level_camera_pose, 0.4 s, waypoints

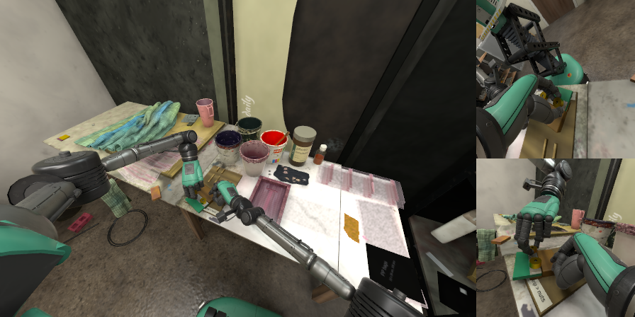R -131 562 385, -67 69 28, -18 -51 84, 0, tips 21 44 80, 17 51 125, 6 44 75, -10 40 66, -22 38 60. L -202 549 390, 2 100 1, -13 0 99, 19, tips 14 -31 124, 24 -65 125, 7 -65 126, -10 -43 56, -22 -42 51. Base. Camera 595, -3 69 73, 100 4 0
R467641346433569528482449584000t500500500i500500500m500500500r500500500l500500500 L449637348502600501487500599019t500500500i500500500m500500500r500500500l500500500 B500500500

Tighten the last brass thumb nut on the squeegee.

R468643346434570527482450585000i499500500 L449635347501600502415500552029t500506500i500494500m500493499r500502502l500501502
